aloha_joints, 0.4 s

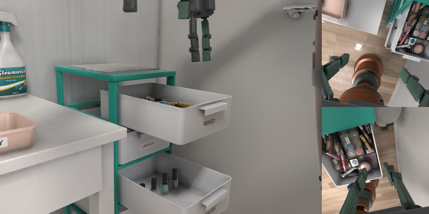R joints 114 68 -103 93 117 -83 39, 640 -317 917, -14 -1 -99, 4 -100 0, 50. L joints 107 46 -70 94 -74 97 -107, 510 19 1002, 0 0 -100, 0 -100 0, 138. Torso joints 269. Camera 128 429 956, 65 -72 -23, -74 -68 3
[1.872, 0.804, -1.219, 1.643, -1.297, 1.700, -1.870, 1.00, 1.988, 1.191, -1.801, 1.625, 2.049, -1.453, 0.677, 0.37, 0.269]

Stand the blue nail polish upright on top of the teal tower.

[1.877, 0.805, -1.216, 1.641, -1.293, 1.704, -1.870, 1.00, 1.925, 0.896, -1.773, 1.298, 2.103, -1.496, 0.637, 0.37, 0.266]
